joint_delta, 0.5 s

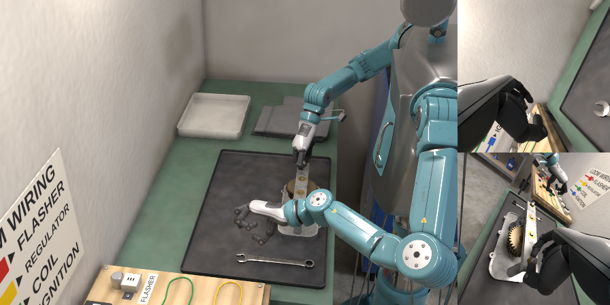R joints 32 47 -59 122 50 -57 -3, 343 -104 105, 0 0 -100, 42 91 0, 4, tips 17 33 106, 22 60 108, 7 44 64. L joints 6 59 -36 124 -18 -47 55, 462 288 155, 52 18 -83, -83 31 -46, 17, tips 17 -25 106, 17 -69 107, 6 -44 74. Torso joints 392. Base. Camera 291 1300 1089, 17 -82 -56, -98 -18 -3

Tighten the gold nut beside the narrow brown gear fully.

R412467546557285425752496t503515492i499486491m500501498 L496496503495489504505499t500500500i500500500m500500500 B500500500
